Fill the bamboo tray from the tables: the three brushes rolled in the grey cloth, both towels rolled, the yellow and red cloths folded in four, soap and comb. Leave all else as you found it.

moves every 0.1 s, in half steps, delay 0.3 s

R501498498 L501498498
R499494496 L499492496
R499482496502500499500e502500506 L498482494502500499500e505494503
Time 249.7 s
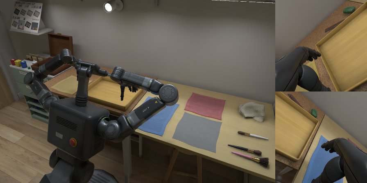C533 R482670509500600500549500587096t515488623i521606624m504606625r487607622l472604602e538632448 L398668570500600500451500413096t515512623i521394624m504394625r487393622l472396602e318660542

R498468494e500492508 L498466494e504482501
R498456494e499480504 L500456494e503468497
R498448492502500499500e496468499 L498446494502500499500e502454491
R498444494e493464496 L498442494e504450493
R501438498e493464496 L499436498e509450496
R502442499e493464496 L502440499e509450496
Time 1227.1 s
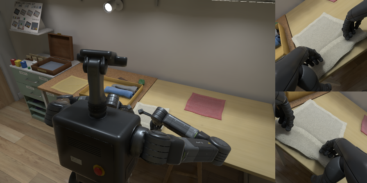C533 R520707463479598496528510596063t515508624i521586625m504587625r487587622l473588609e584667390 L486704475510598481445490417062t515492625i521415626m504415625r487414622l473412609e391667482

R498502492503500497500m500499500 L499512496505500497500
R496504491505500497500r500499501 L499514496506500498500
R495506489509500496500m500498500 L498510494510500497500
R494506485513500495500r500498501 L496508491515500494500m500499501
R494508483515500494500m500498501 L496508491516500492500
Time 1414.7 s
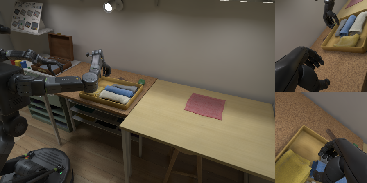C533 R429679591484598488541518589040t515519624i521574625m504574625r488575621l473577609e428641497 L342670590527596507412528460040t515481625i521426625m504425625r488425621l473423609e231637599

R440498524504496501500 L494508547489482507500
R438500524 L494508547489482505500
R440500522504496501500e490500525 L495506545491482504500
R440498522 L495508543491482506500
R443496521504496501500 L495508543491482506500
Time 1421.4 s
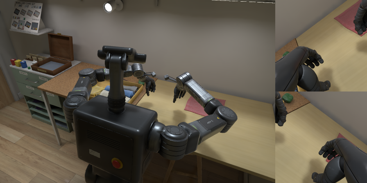C533 R565680507482598498532507594050t515514624i521579625m504579625r488580621l473582609e600645414 L526679526510598485444493418050t515485625i521421625m504421625r488420621l473418609e429635500

B498473499
B498478499
B499483500
B500488500
B500493500
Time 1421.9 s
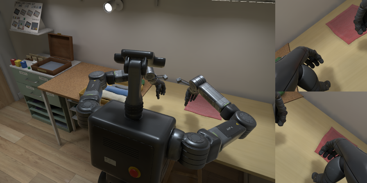C533 R579680499482598498533507594050t515514624i521579625m504579625r488580621l473582609e612645407 L539679518510598485444493418050t515485625i521421625m504421625r488420621l473418609e441635493

hold
hold
hold
hold
hold
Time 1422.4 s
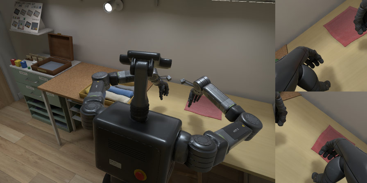C533 R582680497482598498533507594050t515514624i521579625m504579625r488580621l473582609e616645404 L543679516510598485443493418050t515485625i521421625m504421625r488420621l473418609e446635490

R520508497500498500500 L520508497
R538516496 L540516496
R553522497502496501500 L552524495499500498500
R551522497 L554522494
R550522495502496501500 L550524495
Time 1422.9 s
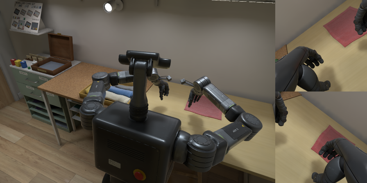C533 R584681497483598498532507594050t515514624i521579625m504579625r488580621l473582609e617645404 L545680516510598485443493418050t515485625i521421625m504421625r488420621l473418609e447636490

R547522496501496502500 L550522495501498498500
R550522495502496501500 L550522495
R549522498 L550522495
R549522498502498501500 L550522495499500498500
R549522498501496502500 L550522495e553508488
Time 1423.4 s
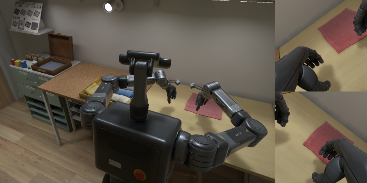C533 R597687497481598499529507595050t515514624i521579625m504579625r488580621l473582609e619648398 L558687515511598485444494417050t515485625i521421625m504421625r488420621l473418609e459639489

R548522496 L550522495e552506486
R548522496502496501500 L549522498501500498500
R548520496 L549522498
R549520498502496501500 L548522496501498498500
R541522498 L541520498
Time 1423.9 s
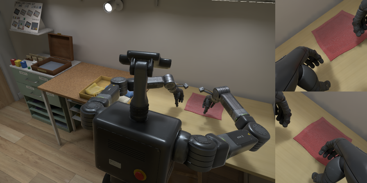C533 R611694496480598499526506596050t515514624i521579625m504579625r488580621l473582609e621651394 L573693514512598484444494418050t515485625i521421625m504421625r488420621l473418609e474642486

R534522497 L532522502
R531520498 L526520504
R531520498e497500505 L526520504
R532522498 L525522502
R534520497 L526522504
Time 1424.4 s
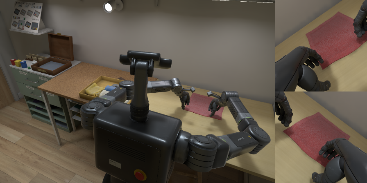C533 R621699495479598500524505597050t515514624i521579625m504579625r488580621l473582609e621653393 L583699514513598485444494417050t515485625i521421625m504421625r488420621l473418609e486646481

R532520498 L523522502
R528520497 L524518504
R516516498 L515516500
R506512498 L504512499
R498508501 L496510499
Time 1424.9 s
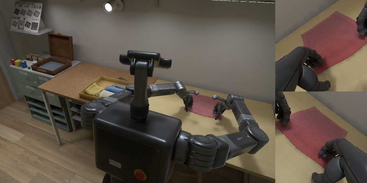C533 R629705495479598500524505597050t515514624i521579625m504579625r488580621l473582609e620654394 L589705515513598485444495417050t515485625i521421625m504421625r488420621l473418609e493648476

R496508501 L496510501
R498508501 L498510501
R498510499 L499508498
hold
R498504499
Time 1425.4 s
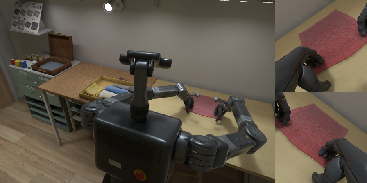C533 R631708495479598500524505597050t515514624i521579625m504579625r488580621l473582609e619655395 L591708516513598485444495417050t515485625i521421625m504421625r488420621l473418609e497649473

Lr500499501
Rm500501501 Lm501499501
hold
R495502495r500501501 L495502495
R491502488 L491502490m500499501
R487502483496500501500 L486504485
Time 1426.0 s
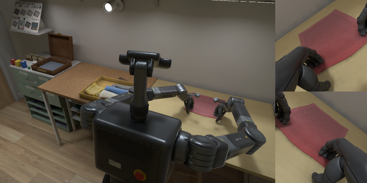C533 R631709495479598501524504597050t515514624i521579625m504579625r488579621l473582609e619656395 L591709516514598486444495417050t515486625i521421625m504421625r488421622l473418609e498650472

R485504481 L484504479496500501500
R485504481r499500500 L482504480
R484504479 L482504480
R486504479496500501500 L483504482496500501500m500501500
R485504481r500499500 L485504481e484498510
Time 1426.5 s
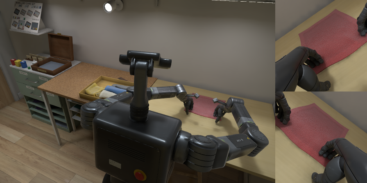C533 R629709493479598500524505597051t515514624i521579625m504580626r488581622l473582609e620656392 L589709513514598485444495417051t515486625i521421625m504419626r488419622l473418609e493650475

R480504480m501499500r500498500 L480504480m499502500r499501500
R474504478 L472504478
R467504476496500501500 L463504478496500501500
R463502477m500499500 L461504477r500501500
R461502477r500499500 L461504477
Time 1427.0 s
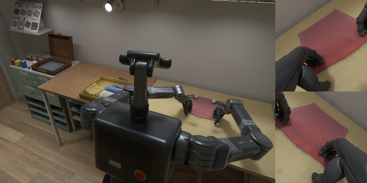C533 R626709489479598500524505597051t515514624i521579625m504580625r487581622l473582609e622657388 L586709509514598484444495417050t515486625i521421625m504420626r487419622l473418609e489650478

R463504478497500503500 L463504477497500503500r500502499
R465504478 L462504479m500501500
R463502478e505496486 L461504477
R463502477 L461504477
R463502477496500501500 L463502477496500501500
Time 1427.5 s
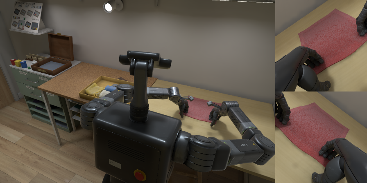C533 R617709484479598499524507597050t515514624i521579625m504579625r487580622l473582609e624657382 L577709504513598483444494417050t515486625i521421625m504421625r487421621l473418609e478651483

R463504478 L463502478r500500501
R463502478 L463502478m501501500
R465502478r501500500 L462504479e469498508
R465502476m499500500 L461504477497498503500
R465502476 L461502477r499500500
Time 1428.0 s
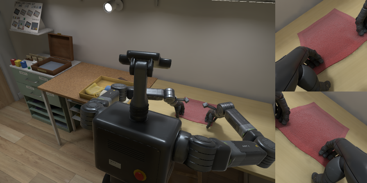C533 R610709480479598498525507597050t515514624i521579625m504579625r487579622l473582609e625657379 L570709499513598482444493418050t515486625i521421625m504421625r487421621l473418609e471651485

R463502478497500503500 L463502477
R463502478 L463504477m499500500
R463502478m500500501r499500500 L463504477
R465502476 L462502479496500501500
R463502478496500501500m501500501 L461502477
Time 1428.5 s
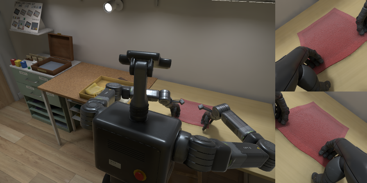C533 R602709475478597497525508597050t515514624i521579625m503579625r488580621l473582609e626657376 L562708494512598482444492417050t515486625i521421625m505421625r487420622l473418609e463651487

R463504478 L462504479
R463504478 L463504477
R465504476 L463504477m500500501r500500501
R463504477 L463502477497500503500e472496503
R463504477e501498498 L463502477r501500500e472494503
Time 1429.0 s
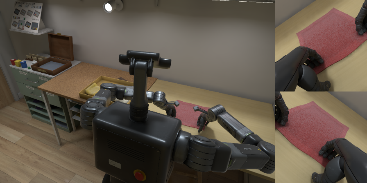C533 R594708471478597497525509596050t515514624i521579625m504579626r487580621l473582609e626658374 L554708490512597481444491418050t515486625i521421625m504421625r487420621l473418609e455652487

R463504477496498501500r500501500 L463504478
R465502476m500501500 L463504477
R465502478 L461504477
R463502478497500503500 L461504477
R463502478 L463504477496500501500m500501500
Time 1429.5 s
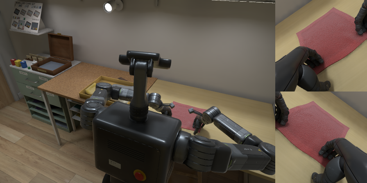C533 R586708465478597496524510597050t515514624i521579625m504579626r487580621l473582609e626658373 L545708484512597480444490418050t515486625i521421625m504420626r488420622l473418609e447651488

R463504477 L463504477r499501500
R465504476r500499501 L463504477m500501499
R467502477496500501500 L465504478
R472502480m500499500 L472502480497498503500
R477504481 L477502481
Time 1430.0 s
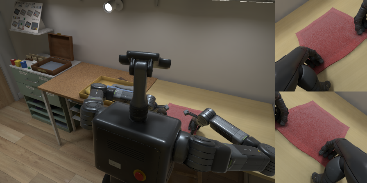C533 R578708461477597495524510597051t515514624i521579625m504580625r487581621l473582609e626659372 L538708480512597480444490418050t515486625i521421625m504421626r488420621l473418609e441652487

R479504483 L479502483e487496497
R480504480 L478502481m500500501e485496498
R480504480 L479502483e485498498
R483504484 L481504484m499500501r500500501e487502497
Rr501500500
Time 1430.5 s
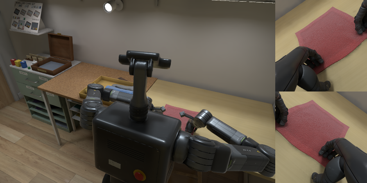C533 R573708458477597494524511596050t515514624i521579625m504579625r487580622l473582609e625660372 L532708476511597479445489418050t515486625i521421625m504421625r487420621l473418609e436652486

hold
L497504497498500501500
hold
Rr499500500 B499500500
B490500500
Rm499500500 B476500500
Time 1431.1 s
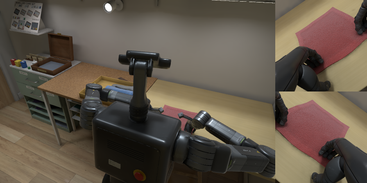C533 R571708456477597494524511596050t515514624i521579625m504579625r488580622l473582609e625661372 L530708474511597479444489418050t515486625i521421625m503421626r487420622l473418609e434651486

Lm501500500r500500499 B464500500
B462500500
L494504491r499501499 B472500500
hold
Rm501500500
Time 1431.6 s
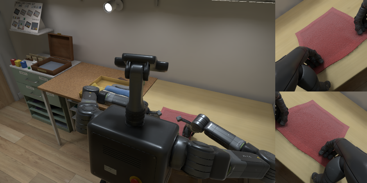C533 R566708446477597494524511596050t515514624i521579625m503579625r487580622l473582609e621661364 L525708465511597479444489418050t515486625i521421625m504420625r488420622l473418609e430651479

Lr500500501
Lr501499501
Rm500503501r500504500 Lm499496501r501497501
R498502494500500500500 Lr500496501
R499502496m500503501r499504501 Lm499496501r500496501
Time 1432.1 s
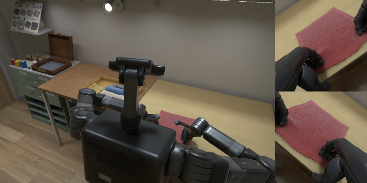C533 R564709442477597494524512596049t515514624i521579625m504577624r488576621l473582609e618661359 L523709461511597479445488418049t515486625i521421625m505424625r487423621l473418609e427651472

hold
Rr499503501 Lr500497501
Rm500502501 Lr500497501
hold
R498498499500500500500m500502501r499503501 L499500498500500500500m500497501
R496500493 L496500493r499497500
R492500486502500499500m500502501 L493500487502500499500r499497500
R491502482r500502500 L490502484
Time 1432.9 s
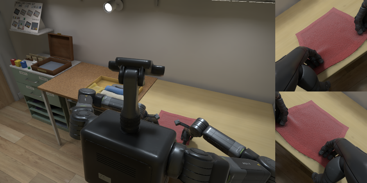C533 R564708442477597494524511596050t515514624i521579625m504579625r488579621l473582609e618661358 L523708460511597479445489418050t515486625i521421625m504421625r488421622l473418609e427651472

R490502478502500499500 L489502482502500499500m500499500
R490504478r500499500 L489504482m499500500
R488504478m500499499 L489504482501500498500m500501499r500501500
R489504480500500500500m500498499r500498499 L489504482m500502500r500502500
R489504480r500498499 L489504480m500503500
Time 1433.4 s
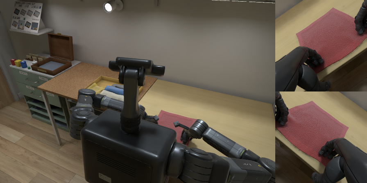C533 R562708439478597496524509597051t515514624i521579625m504582626r487583622l473582609e618661356 L522708458512597481445490417051t515486625i521421625m504418626r487417622l473418609e427652472

R491502480502500499500m500498500r500498500 L491504482500500500500r501503500
R491502480r500498500 L491504480
R490502478502500499500m500498500 L489504482500500500500m500502500
R489502480 L489504482500500500500m500502500r500502500
R489502480r501499500 L489504482502500499500
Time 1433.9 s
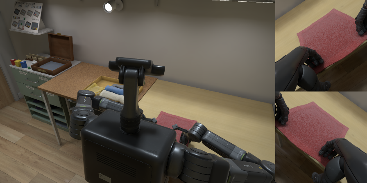C533 R560709436478598498524508597051t515514624i521579625m504580625r487581621l473582609e619662354 L520709455513598482444493417051t515486625i521421625m504419625r487418622l473418609e425654471

R489504480500500500500 L489504480
R491504480502500499500 L489504480
R491502482504500499500r500499501 L491502482502500499500r499501500
R494496485505500497500m500499501 L493498487508500498500m500501500
R496492491509500496500 L496492491511500495500
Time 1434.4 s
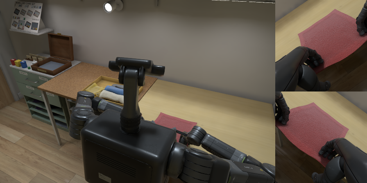C533 R558709432479598499524506597050t515514624i521579625m504579625r488580621l473582609e619662351 L518709451514598485444495417050t515486625i521421625m504421625r488420622l473418609e425655471

R497488495513500495500r499499500 L497488495513500495500e501498502
R497488497516500492500m500501500r499500500 L497490497517500494500m500499500
R498496499523502486500r500501500 L499496498525502493500r500499500
R496504499528504480500 L501504498533502491500
R496508501532506479500e484532488 L501508498537500490500
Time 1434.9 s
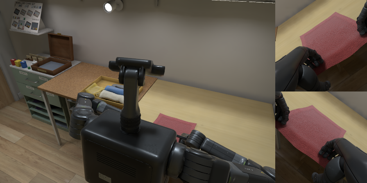C533 R557708429482598506524499597050t515514624i521579625m504578626r488579622l473582609e618663348 L517708449517598491444502417050t515486625i521421625m504422625r487421622l473418609e425657470

R496508501534506479500 L500508500539500490500
R497508503533506477500 L502508501539500490500
R497508503531504477500 L501510502537500490500e520530491
R497508505531504477500 L502510501537500490500
R499512502534504479500 L500512500537500490500
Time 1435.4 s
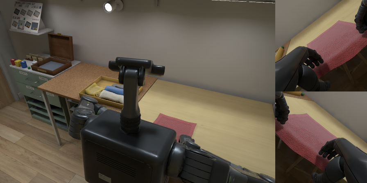C533 R557709430500595532525470592050t515514624i521579625m504579626r488580622l473582609e614671344 L517709450525595520445531422050t515486625i521421625m504421625r487420622l473418609e428664468

R498514499534504481500 L499514498538500488500
R497516497535502483500e480524478 L497516497537500484500
R497516497537500482500e481522482 L498516494535500483500e501542473
R497516497537500482500e481522484 L499518496535500483500e491548465
R497518497537500482500e481526489 L499520496535500483500e486552460
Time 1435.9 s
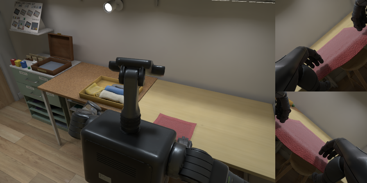C533 R558712432518581555520442579050t515514624i521579625m504579626r488580622l473582609e609680340 L518712451533581548449559437050t515486625i521421625m504421625r487420622l473418609e432673464

R497514497531500486500 L497516497531500486500e487542466
R498508499518500491500 L497508497518500491500
hold
hold
hold
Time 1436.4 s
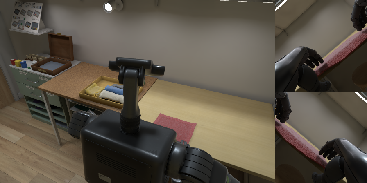C533 R557715432527561575511421560050t515514624i521579625m504579626r488580622l473582609e605684337 L518715451542561567458579455050t515486625i521421625m504421625r487420622l473418609e430682457

hold
hold
R501498502 L501500502
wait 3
R502500506 L504498507
R505500511 L505500513
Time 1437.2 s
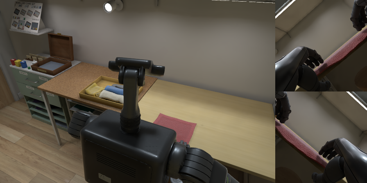C533 R558715432528558576510419558050t515514624i521579625m504579626r488580622l473582609e604685337 L518715451543558569460581457050t515486625i521421625m504421625r487420622l473418609e430683457

R506500517 L506500517
R506500517 L506500515
R506500515 L508498514
R508498514 L508498514
R505498513 L505498513
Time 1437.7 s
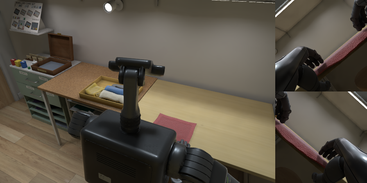C533 R559715434528558576510419558050t515514624i521579625m504579626r488580622l473582609e605685338 L519715454543558569460581457050t515486625i521421625m504421625r487420622l473418609e430682457

R505498513 L505498511
R504498509 L505498511
R504496509 L505498511
R504498509 L504498509
R504498509 L503498510
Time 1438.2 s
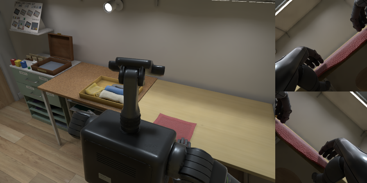C533 R560715438528558576510419558050t515514624i521579625m504579626r488580622l473582609e605685340 L521715457543558569460581457050t515486625i521421625m504421625r487420622l473418609e430681458

R502494506 L501494504
R498490501 L498492501
R497490497 L497490495
R498490494 L497490495
R499486496t500501500 L499486496e504492507
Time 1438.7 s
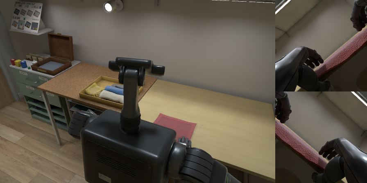C533 R561715439528558576510419558050t515514624i521579625m504579626r488580622l473582609e605685341 L522715459543558569460581457050t515486625i521421625m504421625r487420622l473418609e430680459

R499484498 L499484498
R498482501 L500480500
R498482501t500502500 L498482501
R500480500 L498482501t500498499
R500480500 L498482501
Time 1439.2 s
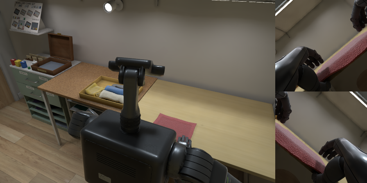C533 R561712439528559576510419558051t515513624i521579625m504579626r488580622l473582609e606684340 L522712458543558569460581457052t515487625i521421625m504421625r487420622l473418609e430679460

R500482500 L500482500t500498499
R500484500t500502500 L500482500t499498500
R499488498 L500488500
hold
hold
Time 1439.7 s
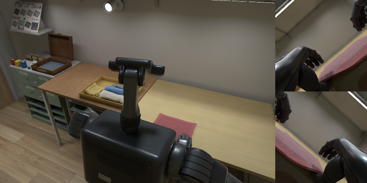C533 R561708439528559576510419558051t515514624i521579625m504579626r488580622l473582609e606683340 L521708458543558569460581457050t515486624i521421625m504421625r487420622l473418609e430678460

Rt500502500
hold
R498500501t500501500i500495500m500494499r500495500l500495500 Lt500500501i500505500m500505500r500505500l500504500
R498502499t500499500 L498502499
R498504499i500495500r500494500 L497504497i500505500m500505500r500505500l500504500
R497504497i500496500m500496500r500494500l500495500 L497506497i500505500m500505500r500505500l500504500
R497504497i500496500m500496500r500494500l500495500 L499504496t500500499i500505500m500505500r500505500l500504500
R497504495i500496500m500496500r500494500l500495500 L498504494i500504500m500505500r500505500l500504500
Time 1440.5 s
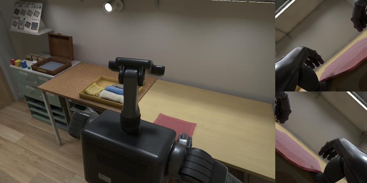C533 R561707438528558576510419558045t515515624i521576625m504575625r488576622l473578609e607683340 L521707458543558569460581457047t515486625i521424625m504424625r487424622l473421609e430678460

R497504495i500496500m500496500r500494500l500495500 L497504495i500504500m500505500r500505500l500504500
R497504495i500496500m500496500r500494500l500495500e503496503 L497504495i500504500m500505500r500505500l500504500
R497504497i500496500m500496500r500494500l500495500e503498503 L497504497i500504500m500505500r500505500l500505500
R499502496i500496500m500496500r500494499l500495500 L498504494i500505500m500505500r500505500l500505500
R497504497i500496500m500496500r500494499l500495500 L497504495i500504500m500505500r500505500l500505500
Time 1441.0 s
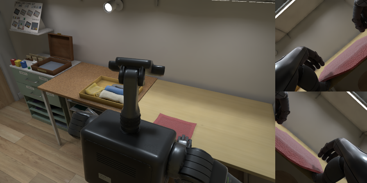C533 R560708437528558576510419558040t515514624i521570625m504569625r488568622l473571609e606683339 L521708457543558569460581457040t515486624i521431625m504431625r487431622l473427609e429679460

R497502497i500496500m500496500r500494500l500495500 L497504495i500505500m500505500r500505500l500505500
R497504497i500496500m500496500l500495500 L497504497i500505500m500505500r500505500l500505500
R497504495i500496500m500496500r500495500l500495500 L499504496i500505500m500505500r500505500l500505500
R497504495i500495500m500496500r500495500l500495500 L499504496i500505500m500505500r500505500l500505500
R497504495i500495500m500496500r500495500l500495500 L497504497i500505500m500505500r500505500l500505500
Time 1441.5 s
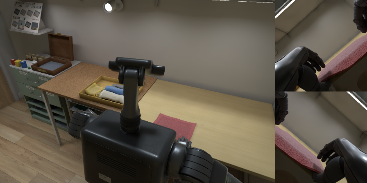C533 R560710436528558576510419558034t515514624i521564625m504563625r488558621l473563609e606683339 L520710456543558569460581457032t515486624i521437625m504439625r487438622l472434609e429680459

R499504496i500495500m500496500r500495500l500495500 Li500505500m500505500r500506500l500506500
Ri500495500m500496500r500495500l500494500 L498500499i500505500m500505500r500506500l500506500
Ri500495500m500496500r500496500l500494500 Li500505500m500505500r501506500l500506500
Ri500495500m500496500l500495500 Li500506500m500505500r501505500l500506500
Ri500495499m500496500 Li500506499m500504500l500505500
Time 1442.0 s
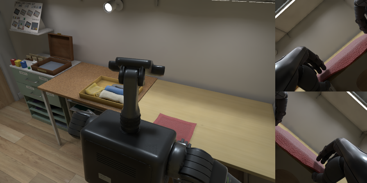C533 R559711435528558576510419558028t515514624i521557625m504557625r488551622l472556609e606684339 L520711455543558569460581457025t515486624i521445626m504446625r487446622l472442609e429681458

Ri500494499m500495500 Lt500487500m500502499
Rm500495500 Lt501480498i499507497m500504497
Rm500495500 Lt502475496i499509496m501506497
Rt500513499i500499499m500500499 Lt501481496i499510496m501506498
Rt500510500i500499500m500498500
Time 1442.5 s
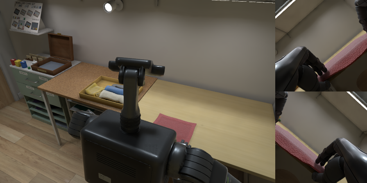C533 R559711435528558576510419558021t515514624i521549625m504550625r488547622l472549609e606684339 L520711455543558569460581457014t515480624i521452625m504452626r488453622l472450610e429681458

Rt500513500i500499500 Lt501488497
Rt500509500 Lt501486496
Rt500509501
Rt500508500
Rt500508500
